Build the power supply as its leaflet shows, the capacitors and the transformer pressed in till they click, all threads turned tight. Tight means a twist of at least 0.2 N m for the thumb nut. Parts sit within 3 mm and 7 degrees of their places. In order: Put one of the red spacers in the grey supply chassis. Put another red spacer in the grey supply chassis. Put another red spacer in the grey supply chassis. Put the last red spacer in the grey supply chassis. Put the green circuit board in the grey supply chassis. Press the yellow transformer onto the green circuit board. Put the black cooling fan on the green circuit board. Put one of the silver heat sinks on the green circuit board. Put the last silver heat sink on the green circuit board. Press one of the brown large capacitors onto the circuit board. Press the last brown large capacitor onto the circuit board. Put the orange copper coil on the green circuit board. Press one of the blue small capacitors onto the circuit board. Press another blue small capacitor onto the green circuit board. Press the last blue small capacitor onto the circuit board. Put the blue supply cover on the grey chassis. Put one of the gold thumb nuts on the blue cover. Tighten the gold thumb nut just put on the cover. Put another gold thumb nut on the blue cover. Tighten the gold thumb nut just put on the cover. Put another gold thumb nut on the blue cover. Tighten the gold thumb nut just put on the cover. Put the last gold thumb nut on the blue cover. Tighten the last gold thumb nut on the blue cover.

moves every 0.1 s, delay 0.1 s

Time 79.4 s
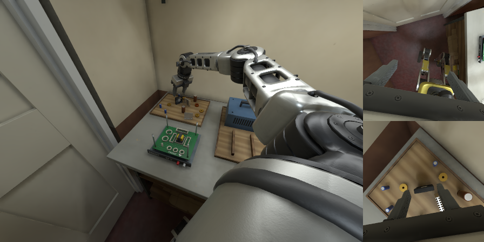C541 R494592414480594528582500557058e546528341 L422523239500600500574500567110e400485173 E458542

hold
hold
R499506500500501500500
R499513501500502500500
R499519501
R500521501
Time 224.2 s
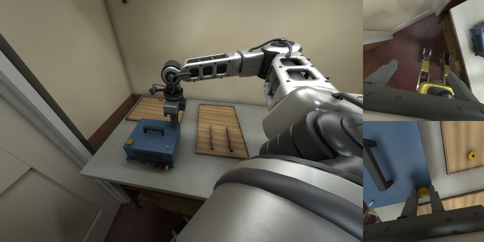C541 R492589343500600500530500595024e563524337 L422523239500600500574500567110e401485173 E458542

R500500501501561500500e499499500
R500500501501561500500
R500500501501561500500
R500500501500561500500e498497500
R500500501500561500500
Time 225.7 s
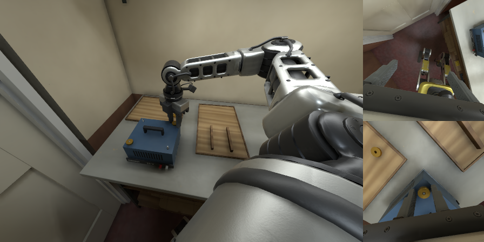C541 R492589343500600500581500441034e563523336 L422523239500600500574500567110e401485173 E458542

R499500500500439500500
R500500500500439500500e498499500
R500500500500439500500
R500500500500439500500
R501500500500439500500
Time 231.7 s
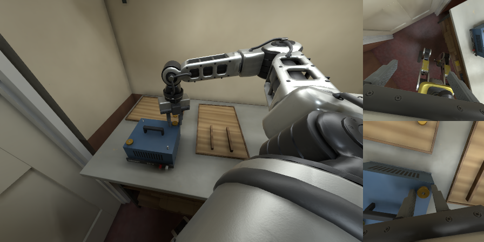C541 R492590343500600500593500536035e563524336 L422523239500600500574500567110e401485173 E458542

R500500500500439500500
R500500500500439500500
R500500500500439500500e499498500
R500500500500439500500
R500500500500439500500
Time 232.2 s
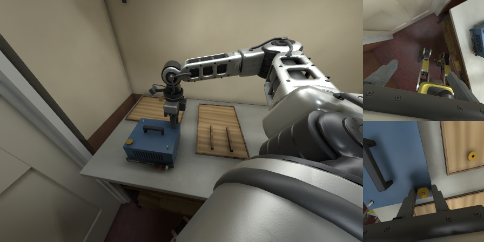C541 R492590343500600500507500600035e563523336 L422523239500600500574500567110e401485173 E458542

R500500500500439500500
R500500500500440500500
R500500500500440499500e500497500
R500500500500439499500
R499500500499439500500
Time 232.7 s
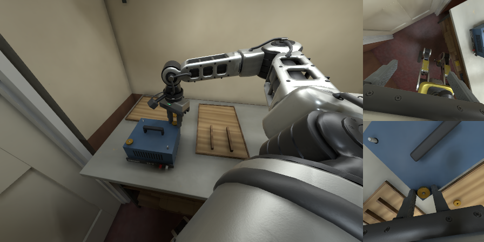C541 R492589343500600501414500551035e563524336 L422523239500600500574500568110e401485173 E458542

R500500500499439500500
R501500500500439500500
R500500500500439500500e500498500
R500500500500440500500
R500500501500442500500
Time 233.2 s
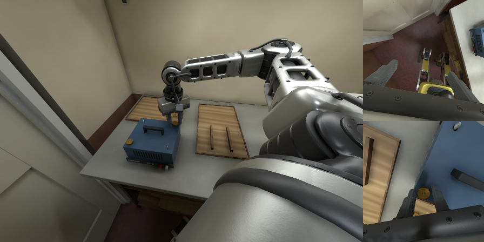C541 R492590343500600500417500444035e563524336 L422523239500600500574500567110e401485173 E458542

R500500500500457500500
R500500500500478500477
R500500500500511500500
R500500500500539500500e498497500
R500500500500553500500
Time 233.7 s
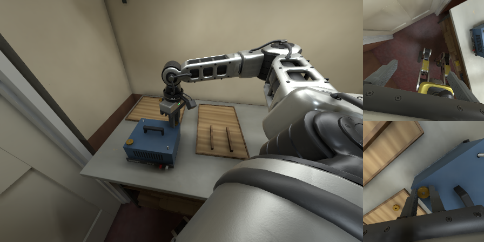C541 R492590343500600500447500415025e563525336 L422523239500600500574500567110e401485173 E458542

R500500500500556500500
R500500500500557500500
R500500500500556500500e500498500
R500500500500556500500
R500500500500556500500
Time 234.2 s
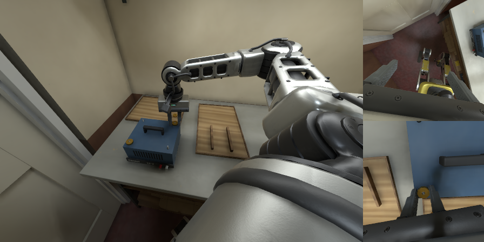C541 R492590343500600500400500509025e563524336 L422523239500600500574500567110e401485173 E458542

R500500500500556500500
R500500500500556500500e499498500
R500500500500556500500
R500500500500556500500
R500500500500556500500
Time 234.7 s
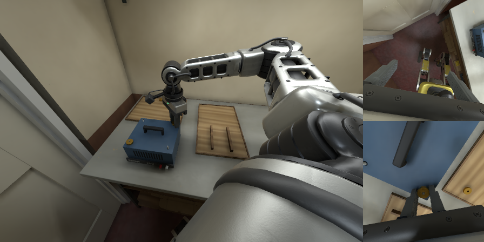C541 R492590343500600500448500585025e563524336 L422523239500600500574500567110e401485173 E458542

R500500500500556500500e499498500
R500500500501556500500
R500500500501556500500
R500500500500556500500
R500500500500554500500e498497500
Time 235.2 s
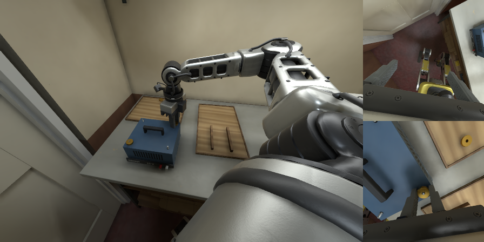C541 R492590343500600500555500583025e563524336 L422523239500600500574500567110e401485173 E458542

R500500500501541500500
R500500500500525500500
R500500500500512499500
hold
hold
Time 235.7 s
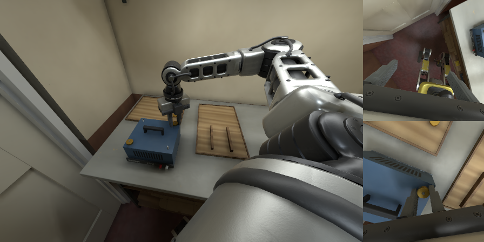C541 R492590343500600500590500544025e563523336 L422523239500600500574500567110e401485173 E458542

R500500500500512500500
R500500500500523500500
R500500500500524500500
R500500500500519500500
R500500500500511500500
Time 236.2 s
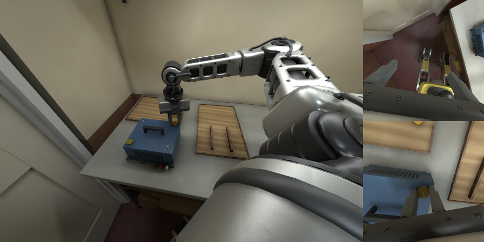C541 R492590343500600500599500516025e563523336 L422523239500600500574500567110e401485173 E458542

hold
hold
R500500500500512500500
R500500500500523500500
R500500500500524500500
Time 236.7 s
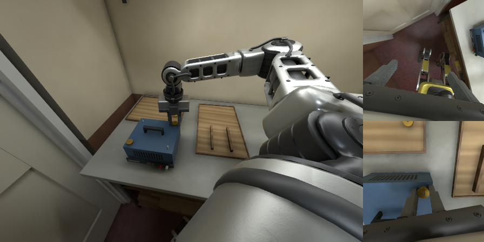C541 R492590343500600500600500499025e563523336 L422523239500600500574500567110e401485173 E458542

R500500500500520500500
R500500500500512500500
hold
hold
R500500500500501500510
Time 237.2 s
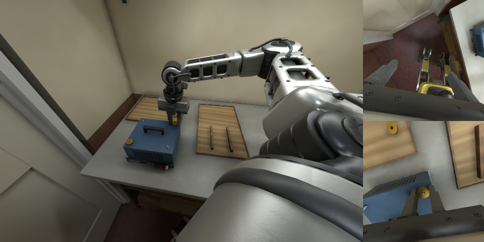C541 R492590343500600500597500476025e563524336 L422523239500600500574500567110e401485173 E458542

R500500500500501500507
hold
hold
hold
R500498500
R500493500
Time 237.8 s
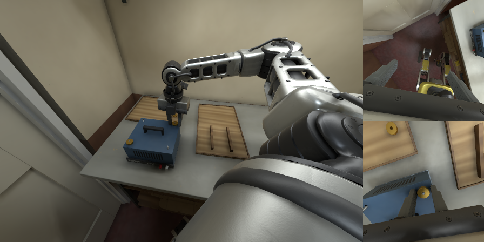C541 R492590343500600500597500475032e563524336 L422523239500600500574500567110e401485173 E458542

R500483500e499492499
R500475502500497500500
R499474512500484500500
R499480523500470500500
R498492530500462500500
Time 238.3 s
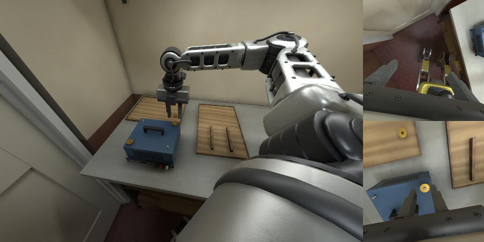C541 R491580347500600500600500491032e563521336 L422523239500600500574500567110e401485173 E458542

R499504532500459499500
R499513533500457500500
R498518533500457500500e488504504
R499521532500457500500e487504504
R499523532501457500500e487507504
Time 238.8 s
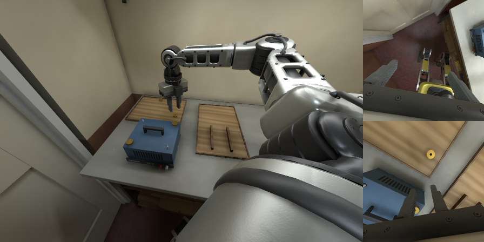C541 R490584364501600500578500562032e558522338 L422523239500600500574500568110e401485173 E458542

R499527532501458500500e483509505
R498529530500460500500
R499529521500472500500
R500528511500486501500
R500521504501495501500
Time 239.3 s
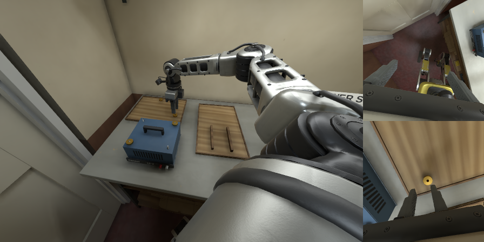C541 R490598378501600500526500597032e549527340 L422523239500600500574500567110e401485173 E458542

R500513500
R500505499
R500502500500500500500
hold
hold
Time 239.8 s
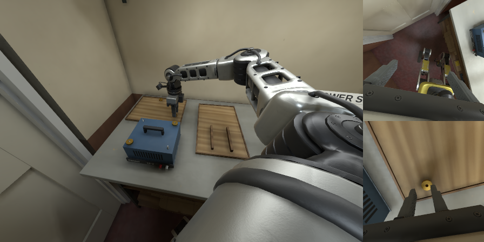C541 R490603379500600500524500597032e549529340 L422523239500600500574500567110e401485173 E458542

R499502504
R498504508
R498509506
R499513503
R500511501
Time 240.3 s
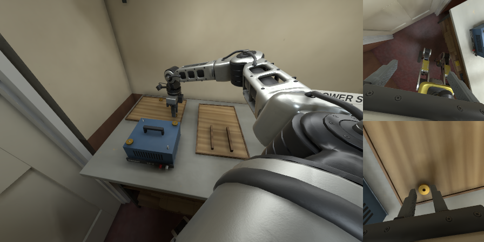C541 R489606381500600500524500597032e546531341 L422523239500600500574500567110e401485173 E458542

R500506500
hold
hold
hold
R500500500499500500468
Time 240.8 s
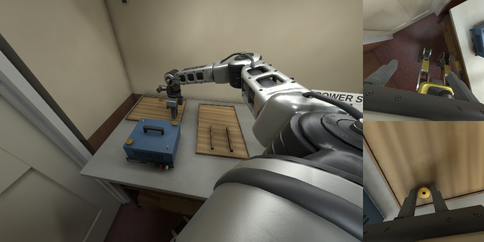C541 R489609381500600500524500597032e546532341 L422523239500600500574500567110e401485173 E458542

hold
R500500500500500500500
hold
hold
hold
R500495500
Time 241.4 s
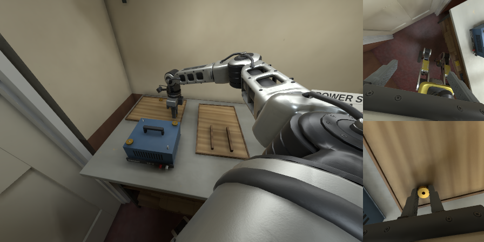C541 R489609381500600500524500597023e545532341 L422523239500600500574500567110e401485173 E458542

R500488500
R500471500
R500454499500499500500
R499445496500495500500
R499447490499489499500
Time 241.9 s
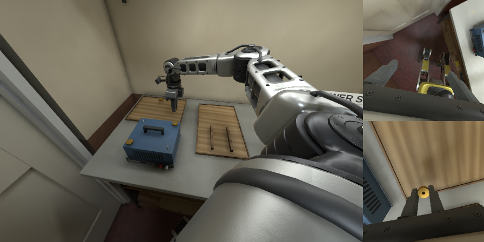C541 R489594380500600500522500597023e548528340 L422523239500600500574500567110e401485173 E458542

R498460479499477499500
R498475470500465500500e512488497
R498488465500459500500
R497495464499458500500
R497500464499458500500
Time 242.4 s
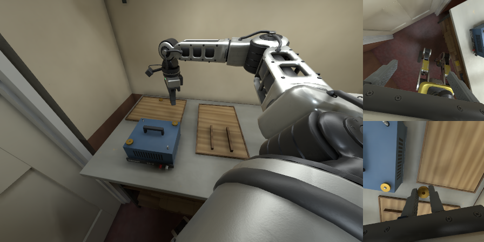C541 R488578367500600500468500595023e554521339 L422523239500600500574500567110e401485173 E458542

R497500464499458500500
R497500463499458500500
R497500464499458500500e503499499
R497500464500458500500e502497499
R497500464500458500500e499498500
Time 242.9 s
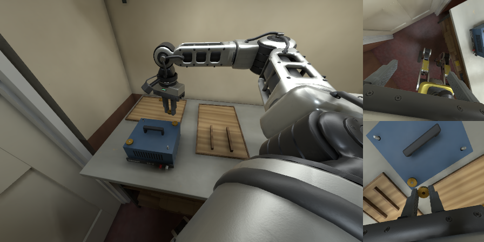C541 R487578349500600500414500551023e558521338 L422523239500600500574500567110e401485173 E458542

R497500464499458500500e500498500
R497500464499458500500
R497500464500458500500
R497501464500458500500
R497503465499458500500
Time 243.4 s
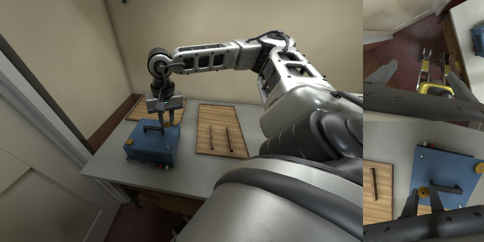C541 R485578328500600501405500468023e557520338 L422523239500600500574500567110e401485173 E458542

R497505467499461500500
R498508475499471500500e490499502
R499509484500481500500
R499506493500491500500
hold
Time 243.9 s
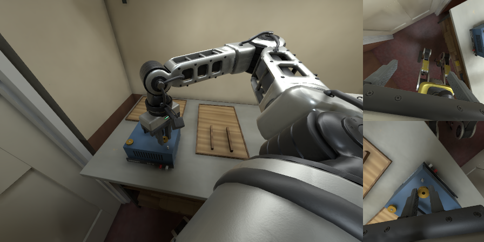C541 R484582314500600500436500423023e552521339 L422523239500600500574500567110e401485173 E458542

hold
hold
R501500500
R503502499
R504503497
R504503497
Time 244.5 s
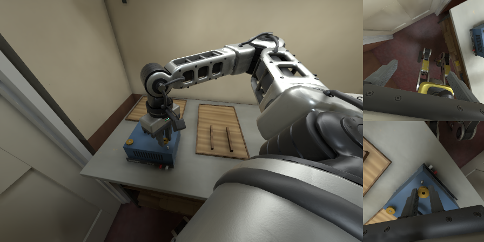C541 R485583314500600500436500423023e552521339 L422523239500600500574500567110e401485173 E458542

R504503497
R504504497
R503504498
R502505499
R501506499
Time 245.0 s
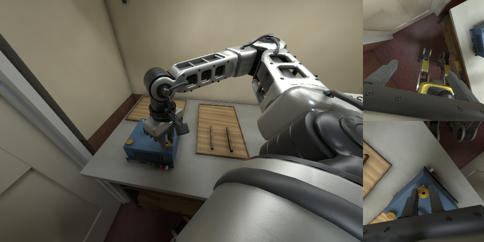C541 R487585313500600500436500423023e553522339 L422523239500600500574500567110e401485173 E458542

R500506500
R499505500
R499505500
R500506500
R500505500
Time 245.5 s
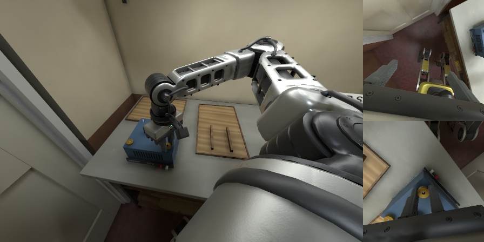C541 R487588313500600500436500423023e553523339 L422523239500600500574500567110e401485173 E458542

hold
R500500500
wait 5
R500500501500523500500
R499500501500546500500
R499500501500556500500
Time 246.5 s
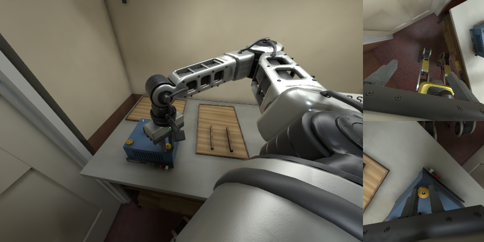C541 R487588312500600500427500431023e553524339 L422523239500600500574500567110e401485173 E458542

R499500501500557500500e499498500
R500500501501558500500
R500500501501557500500
R500500501500557500500
R500500501500557500500e501499500
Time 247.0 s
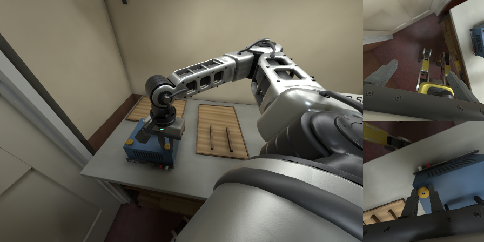C541 R487589312500600500407500538023e553525339 L422523239500600500574500567110e401485173 E458542

R500500501501557500500
R500500501501557500500
R500500501500557500500e501499500
R500500501500557500500
R500500501501557500500
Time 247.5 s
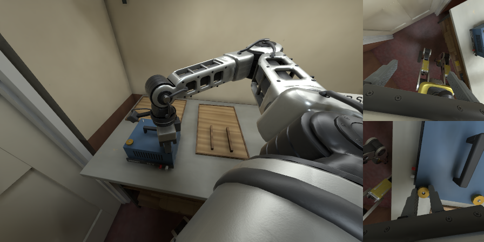C541 R486589313500600500487500599023e553524339 L422523239500600500574500567110e401485173 E458542

R500500501501557500500e499499500
R500500501500557500500
R500500501500557500500e498497499
R500500500501557500500
R500500500501557500500
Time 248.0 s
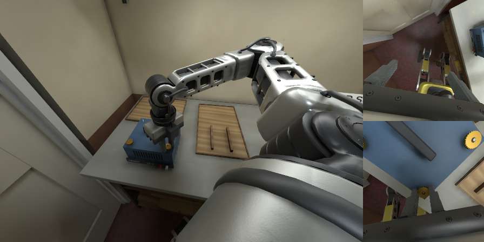C541 R486588313500600500579500561023e553524339 L422523239500600500574500568110e401485173 E458542

R500500500500557500500
R500500500500557500500e500498500
R500500500500557500500
R500500500500555500500
R500500500500541500500
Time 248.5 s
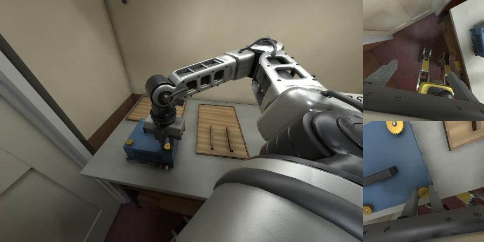C541 R487589313500600500596500472023e553524339 L422523239500600500574500567110e401485173 E458542

R500500500500521500511
R499500500500487500500
R499500500500457500500e499497500
R500500500500442500500
R500500500500439500500
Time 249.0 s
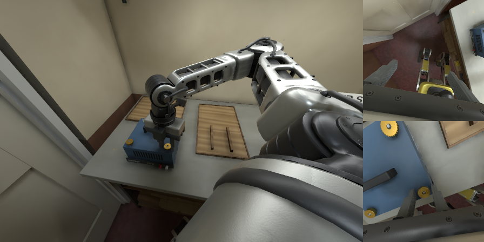C541 R486588313500600500597500474034e553524339 L422523239500600500574500568110e401485173 E458542

R501501500500439500500
R500500500500440500500e500499500
R500500500500439500500
R500500500500439500500
R500500500500439500500e500500500
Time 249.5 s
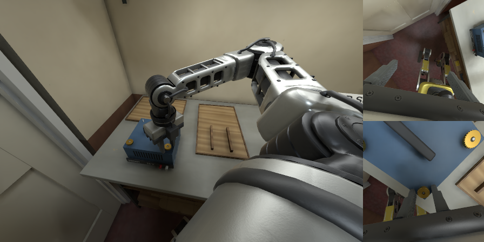C541 R486589313500600500565500576034e553524339 L422523239500600500574500567110e401485173 E458542

R500500500500439500500
R500500500500439500500
R500500500500440500500e498499499
R500500500500440500500
R500500500500439500500
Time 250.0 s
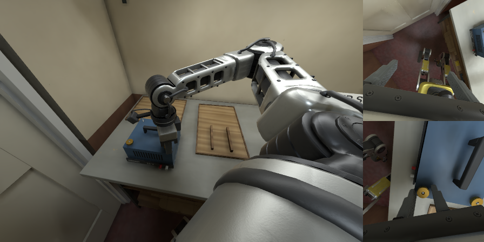C541 R486588313500600500461500592034e553524339 L422523239500600500574500568110e401484173 E458542

R501500500500439499500e501499501
R500500500500439499500
R499500500500439500500
R500500500499439500500
R501500500500439500500e500498499
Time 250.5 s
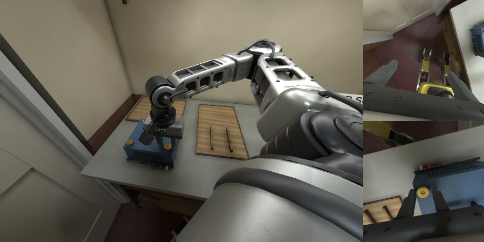C541 R486589313500600500400500505034e553525339 L422524239500600500574500567110e401485173 E458542

R500500500500440500500
R500500500500440500500
R500500500500439499500
R500500500500439499500e500498501
R500500500500442500500
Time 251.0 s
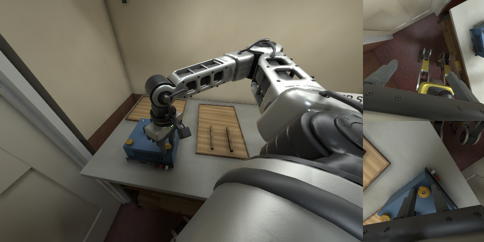C541 R486589313500600500452501412034e553525339 L422523239500600500574500567110e401485173 E458542

R500500500500457500500
R500500500500478500466
R500500500500513500500
R500500500500543500500e500498500
R500500501500558500500
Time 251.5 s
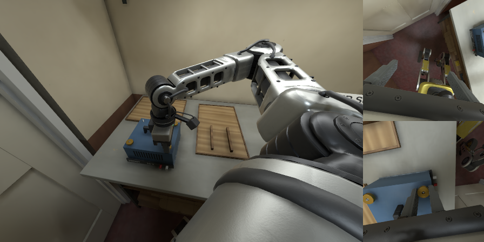C541 R487589313500600500482500402023e553525339 L422523239500600500574500567110e401485173 E458542

R500500500500561500500
R500500500500561500500
R500500500500561500500e501497500
R500500500500561500500
R500500500501561500500
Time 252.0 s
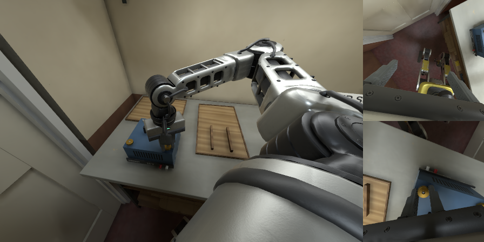C541 R487589313500600500404500473023e553524339 L422523239500600500574500568110e401485173 E458542

R500500500501561500500
R500500500500561500500e500500500
R500500500500560500500
R499500500500560500500
R499500500501561500500e501498501
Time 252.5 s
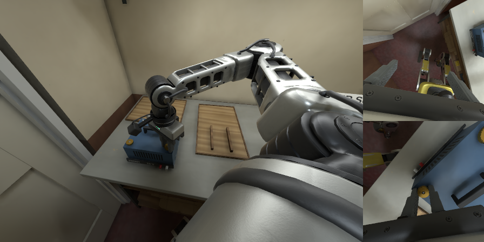C541 R487589313500600500425500567023e553525339 L422523239500600500574500567110e401485173 E458542

R499500500501561500500
R499500500501561500500
R499500501501561501500e499498499
R499500501501561501500
R499500501501561500500
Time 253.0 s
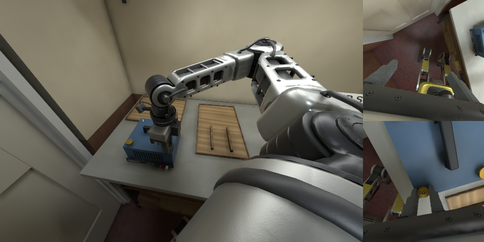C541 R487588313500600500538500593023e553524339 L422523239500600500574500568110e400484173 E458542

R499500501501561500500
R499500501501561500500e498497500
R499500501501561500500
R500500501501561500500
R500500501501561500500
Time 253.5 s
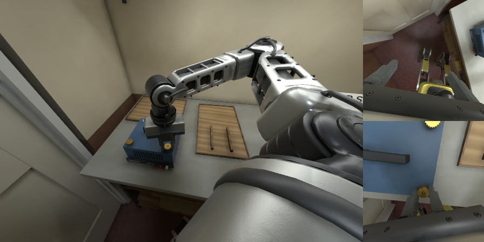C541 R487589313500600500598500517023e553523339 L422523239500600500574500567110e401485173 E458542

R500500501501558500500
R500500501501543500500e499498500
R500500501500526500500
R500500501500512500500
hold
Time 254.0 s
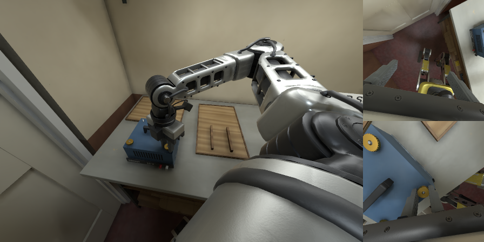C541 R487589313500600500576500435023e553524339 L422523239500600500574500567110e401485173 E458542

hold
R500500501501475500511
R500500501500450500500
R500500501500439500500e498498499
R500500500500439500500
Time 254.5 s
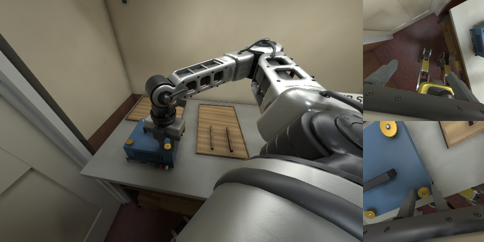C541 R487589313500600500597500474034e553524339 L422523239500600500574500567110e401485173 E458542

R500500499500439500500
R500500499500439500500
R500500500500439500500e499498500
R500500500500439500500
R500500500500439500500
